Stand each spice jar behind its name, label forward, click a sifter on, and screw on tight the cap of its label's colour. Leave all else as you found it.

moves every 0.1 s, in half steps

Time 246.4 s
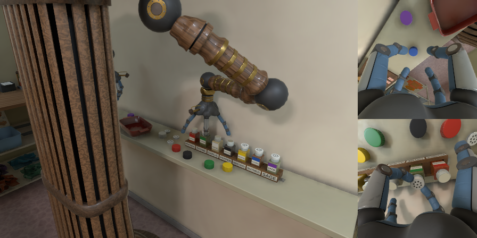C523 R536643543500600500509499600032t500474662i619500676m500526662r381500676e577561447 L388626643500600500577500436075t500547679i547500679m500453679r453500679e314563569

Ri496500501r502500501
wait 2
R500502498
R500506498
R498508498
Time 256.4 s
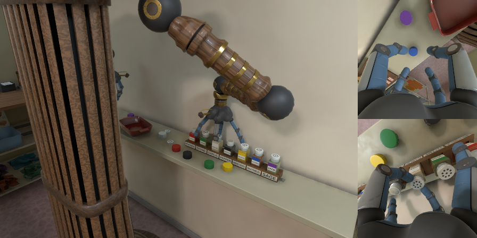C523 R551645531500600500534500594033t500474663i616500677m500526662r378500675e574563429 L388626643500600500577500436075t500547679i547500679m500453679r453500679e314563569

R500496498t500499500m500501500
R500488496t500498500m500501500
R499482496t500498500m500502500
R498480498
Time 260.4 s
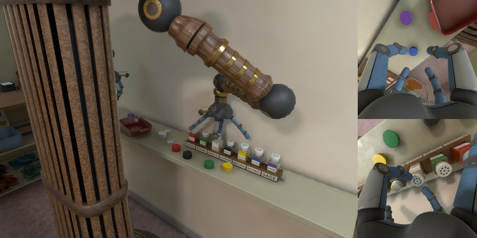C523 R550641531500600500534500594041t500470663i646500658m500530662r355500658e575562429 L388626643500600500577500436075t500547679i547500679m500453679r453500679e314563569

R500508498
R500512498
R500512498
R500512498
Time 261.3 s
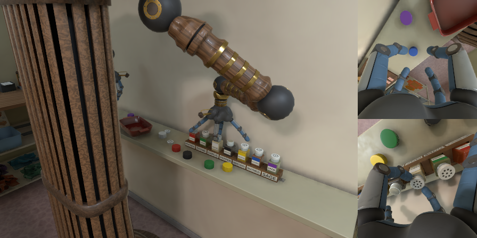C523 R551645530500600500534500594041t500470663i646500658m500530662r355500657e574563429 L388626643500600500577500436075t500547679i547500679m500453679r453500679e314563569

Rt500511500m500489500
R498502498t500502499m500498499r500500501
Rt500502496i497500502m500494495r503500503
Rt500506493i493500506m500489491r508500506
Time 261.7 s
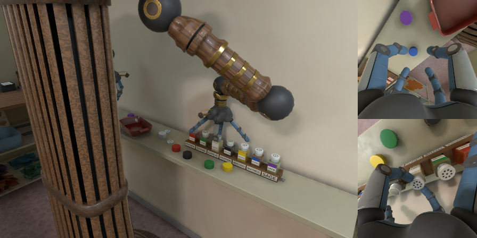C523 R550645530500600500534500594033t500474662i643500660m500526662r356500659e574563429 L388626643500600500577500436075t500547679i547500679m500453679r453500679e314563569

Rt500508494i492500506m500487491r508500506
R500496498t500508496i492500506m500487493r508500506
R500492498t500508496i492500506r508500506
R500488498i492500505r508500505
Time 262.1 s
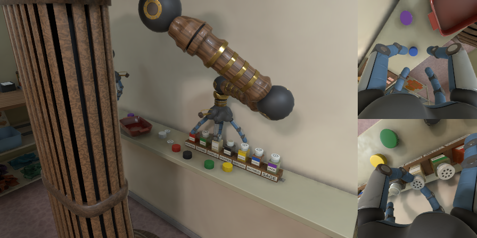C523 R550645531500600500534500594032t500474662i634500667m500525661r367500667e574563429 L388626643500600500577500436075t500547679i547500679m500453679r453500679e314563569

R500486496t500509495i492500505r508500505
Ri492500505r508500505
R500496498i492500505r508500505
Ri491500505m500487492r508500504
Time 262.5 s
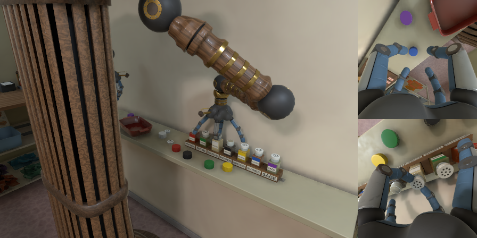C523 R551643531500600500534500594032t500475662i624500673m500526662r377500673e575562429 L388626643500600500577500436075t500547679i547500679m500453679r453500679e314563569

Rr509500504
hold
Ri496500501r504500502
hold
hold
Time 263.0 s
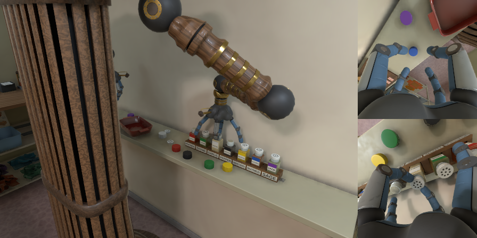C523 R551643531500600500534500594031t500475662i616500677m500526662r384500677e575562429 L388626643500600500577500436075t500547679i547500679m500453679r453500679e314563569

R500502498
R500506498
R499508496
R499508496
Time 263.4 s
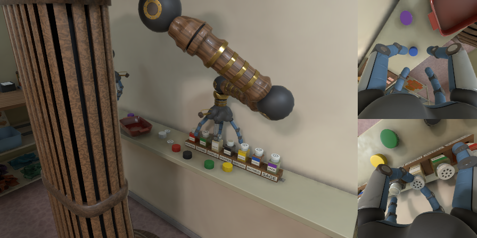C523 R550645530500600500534500594031t500475662i616500676m500526662r385500677e574563429 L388626643500600500577500436075t500547679i547500679m500453679r453500679e314563569

R500504498
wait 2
Rt500506496m500490494
R500496496t500502499m500496498
R500494496t500499500m500501500
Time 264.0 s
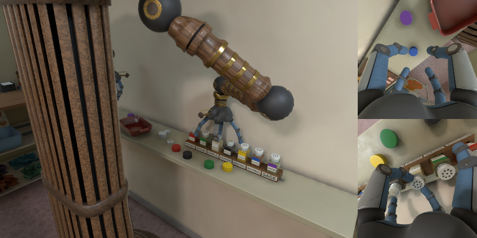C523 R551645530500600500534500594033t500474663i616500676m500526662r385500677e574563429 L388626643500600500577500436075t500547679i547500679m500453679r453500679e314563569

R500492498t500499500m500501500
R498484498t500498499m500501499
R492472499t500498499m500502499
R474452499t500494500i507500497m500506501r493500497
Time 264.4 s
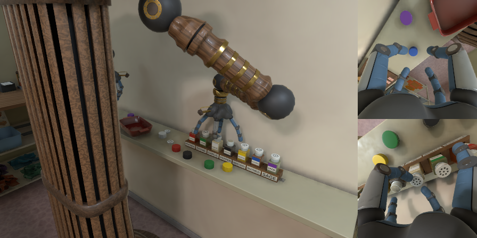C523 R549640531500600501534499594038t500471662i616500676m500528662r384500677e575562429 L388626643500600500577500436075t500547679i547500679m500453679r453500679e314563569

R456442501t500492506i518500490m500511509r484500491e510490519
R460458501t500491508i520500488m500510509r483500490
R474480499i519500487r484500490
R486494498t500496504i513500491r488500492
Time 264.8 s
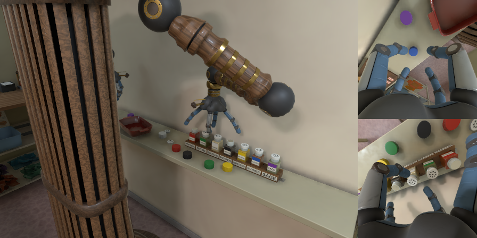C523 R541632531500600501534499594058t500461670i639500663m500539671r364500665e576561432 L388626643500600500577500436075t500547679i547500679m500453679r453500679e314562569

R496498498t500499501i509500494r490500493
Rt500499500r492500494
Rt500501499i501500499
Rt500500499m500501500r498500498
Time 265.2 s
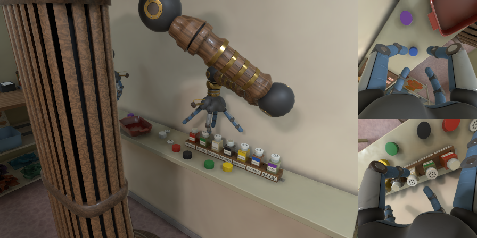C523 R541632531500600500534500594058t500461670i643500660m500539671r355500658e576561432 L388626643500600500577500436075t500547679i547500679m500453679r453500679e314562569

Rt500490505i497500502m500510505r504500503
Rt500467512i487500509m500532511r516500511
Rt500448511i476500514m500550510r525500515
Rt500446502i475500512m500551503r525500512
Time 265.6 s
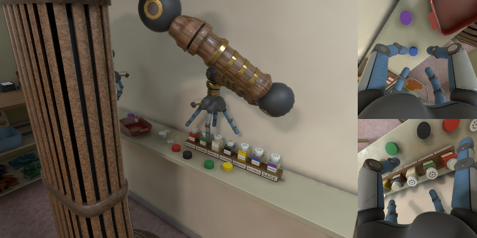C523 R541632531500600500534500594143t500417683i622500675m500579683r378500675e576561432 L388626643500600500577500436075t500547679i547500679m500453679r453500679e314562569

Rt500465497i482500507m500540497r518500507
Rt500482496
Rt500492498
hold
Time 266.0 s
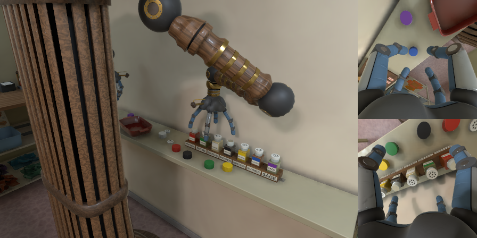C523 R541632531500600500534500594195t500389679i610500679m500609679r390500679e576561432 L388626643500600500577500436075t500547679i547500679m500453679r453500679e314562569

Rt500499500
R498500498500502500500t500508500i497500500m500498500r503500500
R487500508500506500500t500513500i491500500m500492500r509500500
R473498521500512500500t500512500i488500500m500489500r512500500
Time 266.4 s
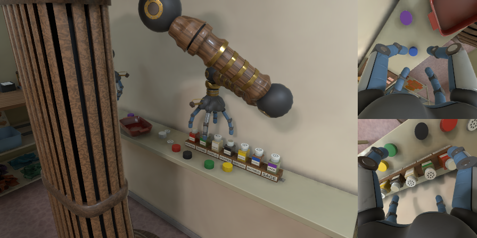C523 R539632533500600500537500593184t500400679i603500679m500603680r397500679e575562434 L388626643500600500577500436075t500547679i547500679m500453679r453500679e314562569

R460498529500520500500t500508500i489500500m500490500r511500500
R451500536500524500500t500505500i489500500m500490500r511500500
R442500543502526500500t500505500i489500500m500490500r511500500
R440500547502528498500t500505500i489500500m500490500r511500500
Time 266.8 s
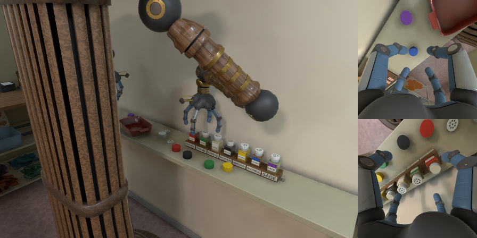C523 R528632542500600500554500584163t500408679i589500679m500590679r411500679e570571445 L388626643500600500577500436075t500547679i547500679m500453679r453500679e314562569

R438500547500530498500t500506500i489500500m500490500r511500500e465536570
R436498548500532500500t500507500i489500500m500490500r511500500e478516576
R438498549502530500500t500508500i489500500m500490500r511500500e486502577
R440500549502530500500t500508500i488500500m500490500r511500500e479508574
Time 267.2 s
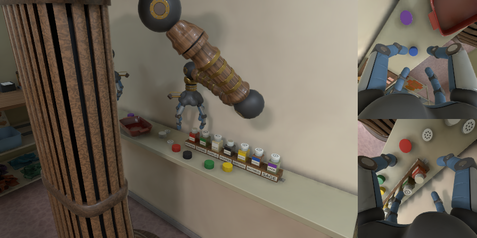C523 R514632554501600500573500569141t500417679i575500679m500578679r425500679e564575461 L388626643500600500577500436075t500547679i547500679m500453679r453500679e314563569

R438500549502530500500t500509500i488500500m500489500r512500500e480500576
R438498547502530500500t500509500i488500500m500489500r512500500e477498576
R438498549502530500500t500509500i488500500m500488500r512500500e463508568
R438498549502530500500t500509500i488500500m500488500r512500500e452518563
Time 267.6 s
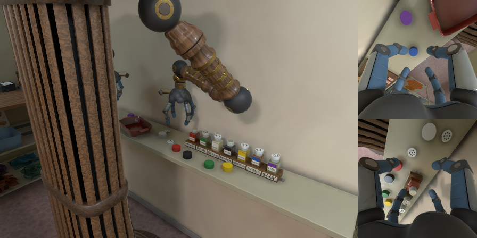C523 R500632566501600499587500549116t500429679i560500679m500564679r439500679e557576478 L388626643500600500577500436075t500547679i547500679m500453679r453500679e314563569

R438498549502530500500t500511500i488500500m500487500r512500500e448518560
R438500549502530500500t500512500i487500500m500487500r513500500e448514558
R438502547502530500500t500512500i487500500m500487500r513500500e449510556
R440504547504528500500t500513500i487500500m500486500r513500500e449506554
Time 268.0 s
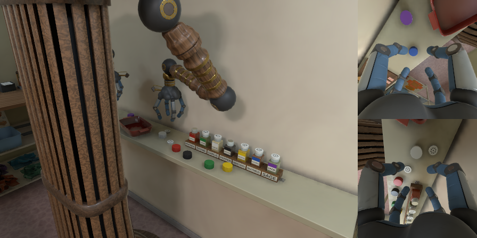C523 R486633577501600499596500527085t500444679i545500679m500548680r455500679e546579492 L388626643500600500577500436075t500547679i547500679m500453679r453500679e314563569

R444504543504526500500t500513500i494500500m500487500r506500500e453502551
R451502538502524500500t500513499i494500499m500493499r506500499
R460502531502520500500i498500499r502500499
R471502523504514500500t500504498i490500497m500491497r511500497
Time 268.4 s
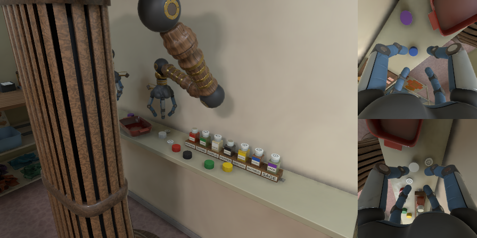C523 R475634586501600499600499510061t500458678i538500678m500539679r462500678e536580502 L388626643500600500577500436075t500547679i547500679m500453679r453500679e314563569

R485502510504508500500t500501500i499500500m500499500r501500500
R496498501t500503501
R500498498t500502501
Rt500501500i500499500m501500500r499500500
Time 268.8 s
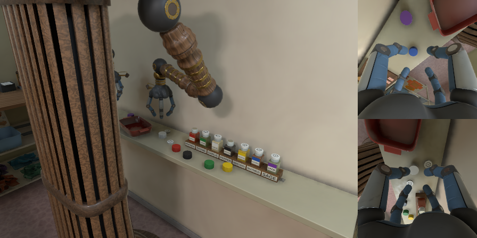C523 R474634587501600500600499507057t500460679i537500678m500537679r463500678e534580503 L388626643500600500577500436075t500547679i547500679m500453679r453500679e314563569

Rt500506497i489500496m500489496r511500496
R500498498500500500500t500502500i501500500m500500501r500500501
Rt500503500i496500499m500496499r504500499
R502504498t500498502i506500502m500506502r494500502
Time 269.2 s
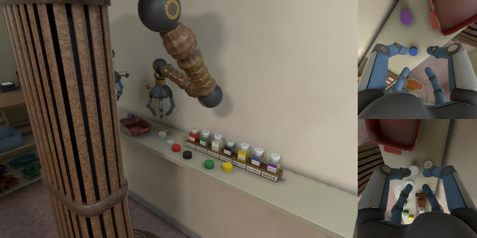C523 R474634587501600500600499508050t500464678i533500677m500533678r467500678e534580503 L388626643500600500577500436075t500547679i547500679m500453679r453500679e314563569

R506516501t500499501m500504501r496500501
R514536514e500496504
R525556527e499494510
R530564534e495496511
